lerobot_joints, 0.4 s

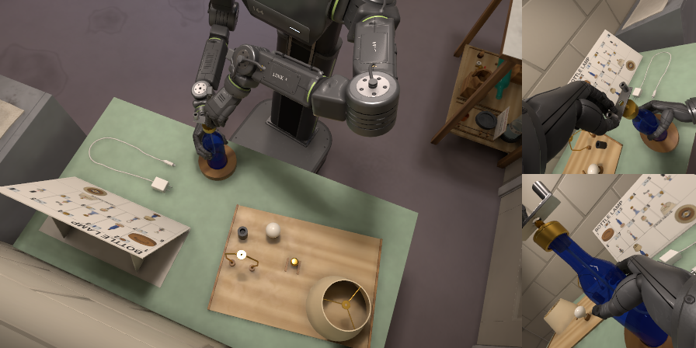R joints -12 11 -21 101 109 -17 -15, 435 -2 133, 24 97 -3, 97 -24 1, 47, tips 13 7 105, 18 67 105, 4 67 106, -10 69 103, -23 76 91. L joints 105 29 -110 132 50 -69 94, 421 10 284, 4 -2 -100, -94 34 -4, 6, tips 12 -29 104, 20 -48 105, 5 -48 105, -8 -36 47, -18 -35 43. Torso joints 784. Base. Camera 789 371 1126, -33 -20 -92, -56 83 2
{"right_j1.pos": -12.4, "right_j2.pos": 11.3, "right_j3.pos": -21.5, "right_j4.pos": 100.5, "right_j5.pos": 108.5, "right_j6.pos": -16.7, "right_j7.pos": -15.2, "right_grip.pos": 58, "right_thumb_x.pos": 12.6, "right_thumb_y.pos": 7.0, "right_thumb_z.pos": 105.1, "right_index_x.pos": 17.7, "right_index_y.pos": 66.7, "right_index_z.pos": 105.3, "right_middle_x.pos": 3.8, "right_middle_y.pos": 66.8, "right_middle_z.pos": 105.9, "right_ring_x.pos": -10.3, "right_ring_y.pos": 68.7, "right_ring_z.pos": 102.6, "right_little_x.pos": -22.9, "right_little_y.pos": 76.0, "right_little_z.pos": 91.4, "left_j1.pos": 105.1, "left_j2.pos": 29.3, "left_j3.pos": -110.2, "left_j4.pos": 131.6, "left_j5.pos": 49.8, "left_j6.pos": -69.4, "left_j7.pos": 94.3, "left_grip.pos": 8, "left_thumb_x.pos": 12.2, "left_thumb_y.pos": -29.1, "left_thumb_z.pos": 104.0, "left_index_x.pos": 19.7, "left_index_y.pos": -47.5, "left_index_z.pos": 105.1, "left_middle_x.pos": 4.7, "left_middle_y.pos": -48.3, "left_middle_z.pos": 105.2, "left_ring_x.pos": -8.5, "left_ring_y.pos": -36.1, "left_ring_z.pos": 47.1, "left_little_x.pos": -18.3, "left_little_y.pos": -34.8, "left_little_z.pos": 42.8, "t1.pos": 783.7, "forward.pos": 0.0, "left.pos": 0.0, "turn_left.pos": 0.0}

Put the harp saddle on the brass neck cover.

{"right_j1.pos": -12.4, "right_j2.pos": 11.2, "right_j3.pos": -21.3, "right_j4.pos": 100.4, "right_j5.pos": 108.7, "right_j6.pos": -17.0, "right_j7.pos": -15.3, "right_grip.pos": 40, "right_thumb_x.pos": 10.6, "right_thumb_y.pos": 36.0, "right_thumb_z.pos": 101.1, "right_index_x.pos": 17.2, "right_index_y.pos": 49.5, "right_index_z.pos": 102.2, "right_middle_x.pos": 3.4, "right_middle_y.pos": 56.4, "right_middle_z.pos": 103.4, "right_ring_x.pos": -9.8, "right_ring_y.pos": 60.7, "right_ring_z.pos": 101.6, "right_little_x.pos": -22.9, "right_little_y.pos": 75.0, "right_little_z.pos": 91.4, "left_j1.pos": 103.3, "left_j2.pos": 28.5, "left_j3.pos": -111.3, "left_j4.pos": 131.6, "left_j5.pos": 46.8, "left_j6.pos": -70.1, "left_j7.pos": 95.5, "left_grip.pos": 0, "left_thumb_x.pos": 12.0, "left_thumb_y.pos": -37.1, "left_thumb_z.pos": 101.4, "left_index_x.pos": 18.9, "left_index_y.pos": -43.7, "left_index_z.pos": 103.9, "left_middle_x.pos": 4.7, "left_middle_y.pos": -45.0, "left_middle_z.pos": 103.4, "left_ring_x.pos": -8.6, "left_ring_y.pos": -36.1, "left_ring_z.pos": 47.5, "left_little_x.pos": -18.0, "left_little_y.pos": -34.9, "left_little_z.pos": 43.1, "t1.pos": 783.6, "forward.pos": 0.0, "left.pos": 0.0, "turn_left.pos": 0.0}
